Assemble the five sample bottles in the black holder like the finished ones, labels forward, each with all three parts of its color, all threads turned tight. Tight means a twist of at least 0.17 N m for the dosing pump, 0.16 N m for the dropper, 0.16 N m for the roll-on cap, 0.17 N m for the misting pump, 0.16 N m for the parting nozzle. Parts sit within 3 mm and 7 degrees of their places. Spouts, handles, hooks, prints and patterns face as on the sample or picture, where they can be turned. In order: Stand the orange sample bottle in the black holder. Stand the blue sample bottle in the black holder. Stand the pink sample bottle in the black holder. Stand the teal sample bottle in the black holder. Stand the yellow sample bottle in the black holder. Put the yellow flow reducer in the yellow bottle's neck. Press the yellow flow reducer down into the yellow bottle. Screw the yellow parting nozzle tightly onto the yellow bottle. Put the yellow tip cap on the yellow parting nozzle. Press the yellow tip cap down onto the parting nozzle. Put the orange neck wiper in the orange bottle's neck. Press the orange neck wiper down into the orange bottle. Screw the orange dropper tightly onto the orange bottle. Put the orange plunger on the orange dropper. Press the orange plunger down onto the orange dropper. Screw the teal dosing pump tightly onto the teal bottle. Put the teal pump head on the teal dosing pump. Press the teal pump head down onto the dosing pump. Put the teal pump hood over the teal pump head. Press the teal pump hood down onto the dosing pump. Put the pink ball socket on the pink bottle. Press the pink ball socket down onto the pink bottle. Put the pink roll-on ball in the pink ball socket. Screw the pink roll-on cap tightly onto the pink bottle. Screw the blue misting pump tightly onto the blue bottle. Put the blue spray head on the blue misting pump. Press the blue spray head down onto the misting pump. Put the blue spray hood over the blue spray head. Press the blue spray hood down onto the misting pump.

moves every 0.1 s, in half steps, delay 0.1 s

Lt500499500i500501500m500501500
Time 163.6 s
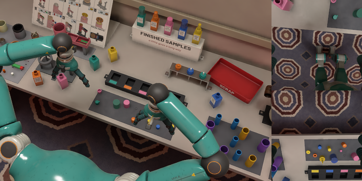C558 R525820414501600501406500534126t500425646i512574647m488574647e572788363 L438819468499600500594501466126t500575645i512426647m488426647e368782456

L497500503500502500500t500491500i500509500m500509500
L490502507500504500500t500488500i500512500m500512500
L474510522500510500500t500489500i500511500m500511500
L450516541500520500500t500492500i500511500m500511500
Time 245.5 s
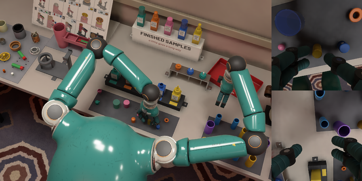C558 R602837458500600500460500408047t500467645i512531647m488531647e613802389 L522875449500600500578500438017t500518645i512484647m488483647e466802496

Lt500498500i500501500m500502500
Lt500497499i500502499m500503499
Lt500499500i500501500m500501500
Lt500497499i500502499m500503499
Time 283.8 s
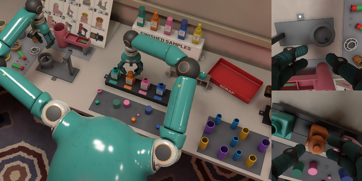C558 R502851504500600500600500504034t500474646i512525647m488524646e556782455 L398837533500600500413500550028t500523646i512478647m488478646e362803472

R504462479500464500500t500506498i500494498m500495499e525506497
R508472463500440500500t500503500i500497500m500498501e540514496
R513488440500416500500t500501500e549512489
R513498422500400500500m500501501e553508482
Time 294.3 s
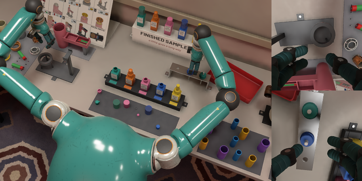C558 R584847506500600499482499402037t500470645i512524646m488525647e599810438 L398837533500600500413500550028t500523646i512478647m488478646e362803472

R558518503t500505500i500499500
R528518502t500500501i500501500m500500499
R508510500t500501500m500501500
hold
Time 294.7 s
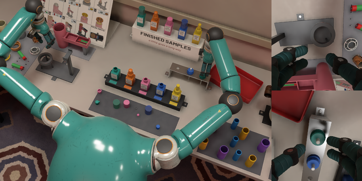C558 R590850506500600500483500402035t500473646i512525647m488525646e601811436 L398837533500600500413500550028t500523646i512478647m488478646e362803472

R500500500
hold
R499502501
R499510499
R499520499
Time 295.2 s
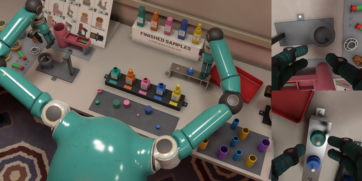C558 R590851506500600500483500402035t500474645i512525647m488525646e601811436 L398837533500600500413500550028t500523646i512478647m488478646e362803472

R501530499
R501536499t500504500i500496500m500496500
R501528499t500505500i500495500m500495500
R500514500i500495500
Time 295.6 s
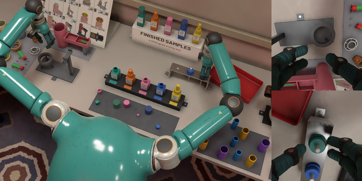C558 R590857506500600500483500402029t500476645i512523647m488523646e602814435 L398837533500600500413500550028t500523646i512478647m488478646e362803472

R500506500t500505500i500495500m500495500
Rt500505500i500495500m500495500
Ri500495500m500495500
Rt500501500i500499500m500499500
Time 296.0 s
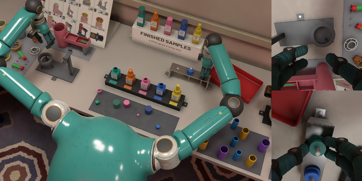C558 R590858506500600500483500402021t500480646i512518647m488519647e602815435 L398837533500600500413500550028t500523646i512478647m488478646e362803472

R500498500t500504499i500498499m500498499
R500490500t500507497i500496498m500495498
R499476501t500510496i500493497m500493497
R499448501t500509497
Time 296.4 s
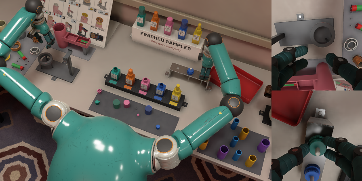C558 R590855506500600500483500402020t500481645i512518646m488518646e602814435 L398837533499600500413500550028t500523646i512478647m488478646e362803472

R500424500i500493498m500493498e485462510
R500410500e480452509
R496412499500498500500e478452512
R482432502500496500500e478458509
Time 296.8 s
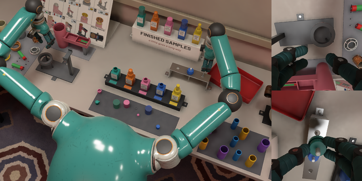C558 R589837506500600500483500401020t500481645i512517646m488518646e598805437 L398837533499600500413500550028t500523646i512478647m488478646e362803472

R463460504500492500500e481472512
R435482505500486500500e482486516
R407496505500478500500e479490519
R387500506500472500500e471480522
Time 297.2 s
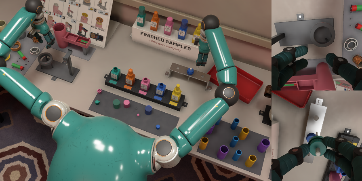C558 R573832508500600500496500400020t500481645i512517646m488518646e594800440 L398837533499600500413500550028t500523646i512478647m488478646e362803472

R378500506499470501500e460480534
R376500506499468501500e453488541 L500500500
R377502507500468500500e449494542
R376500506500468500500e442494544
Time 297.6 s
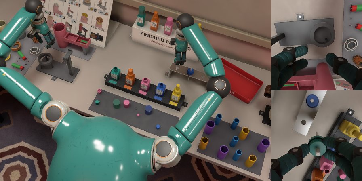C558 R550832509500600499517499401020t500481645i512517646m488518646e584797448 L398837533499600500413500550028t500523646i512478647m488478646e362803472

R376500506499468501500e435492543
R374500508500468503500
R376500509500468503500
R377500507500468500500
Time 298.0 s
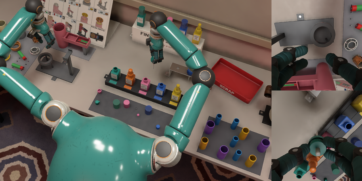C558 R519832511500600499543499410020t500481645i512517646m488518646e568796457 L398837533499600500413500550028t500523646i512478647m488478646e362803472

R377500507500468500500e406494532
R376500506501468501500e402490525
R381500506501470501500
R398500506500476500500
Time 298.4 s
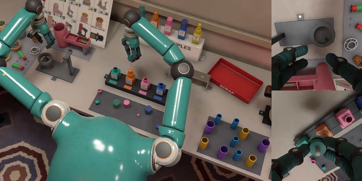C558 R496832513500600499561499421020t500481645i512517646m488518646e547795464 L398837533499600500413500550028t500523646i512478647m488478646e362803472

R421502505499482501500
R451508503501490501500
R477514501501496501500
R493510499
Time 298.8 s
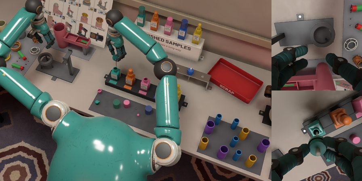C558 R484834513500600499568499426020t500481645i512517646m488518646e536796465 L398837533499600500413500550028t500523646i512478647m488478646e362803472

R497504500
hold
hold
R501502501500498500500
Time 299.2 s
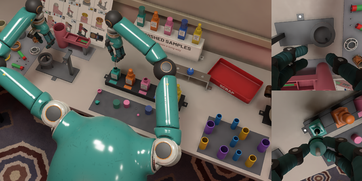C558 R483834513500600499568499427020t500481645i512517646m488518646e535797465 L398837533500600500413500550028t500523646i512478647m488478646e362803472

R503506500
R500508500499496499500
R499512499
R499528499
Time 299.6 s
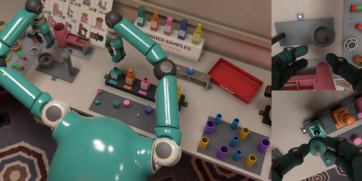C558 R483836513501600498570498428020t500481645i512517646m488518646e535798465 L398837533500600500413500550028t500523646i512478647m488478646e362803472

R500544500e516514504
R501556501e520524505
R500558500e517532508
R500552500e512528508
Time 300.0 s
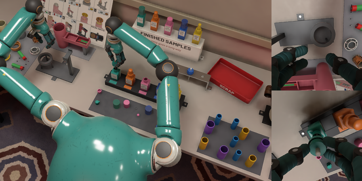C558 R483849513501600498570498428020t500481645i512517646m488518646e539803467 L398837533500600500413500550028t500523646i512478647m488478646e362803472

R501540499e509518505
R501528499
R500520500
R499512501
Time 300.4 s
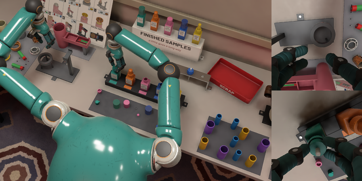C558 R483854513501600498570498428020t500481645i512517646m488518646e540806468 L398837533500600500413500550028t500523646i512478647m488478646e362803472

R500508500
hold
hold
R501502501500514500500t500510496i500492497m500492497
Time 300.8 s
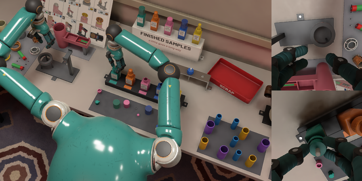C558 R483855513501600498570498428020t500481645i512517646m488518646e540807468 L398837533500600500413500550028t500523646i512478647m488478646e362803472

R501502501500534500500t500515494i500489496m500488496
R503502500500566500500t500516494i500488496
R503502500499596499500m500488496e506490497
R504502501499610499500
